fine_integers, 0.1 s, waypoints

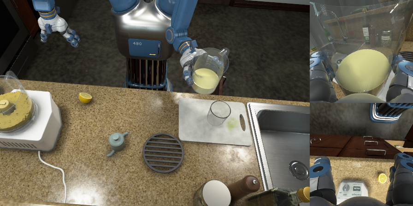R 379 -350 632, 0 0 -100, 0 100 0, 115, tips 0 -72 116, 15 70 117, -15 70 117. L 540 259 662, 86 51 -11, 49 -86 -14, 102, tips 0 63 116, 15 -62 118, -16 -60 118. Camera 1063 86 1238, -55 0 -84, -7 100 4
37950,-35005,63162,1,-31411,-4,11460,0,-7165,11575,1524,7045,11743,-1524,7045,11743,54005,25944,66224,-20161,-4020,-17438,10164,0,6327,11626,1475,-6200,11791,-1573,-5993,11789

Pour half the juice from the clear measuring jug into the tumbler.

37963,-34980,63154,1,-31421,3,11460,0,-7162,11576,1524,7043,11744,-1524,7043,11744,53508,33418,66802,-20336,-2551,-16379,8741,0,4054,11842,1666,-4427,11991,-1380,-4090,11888
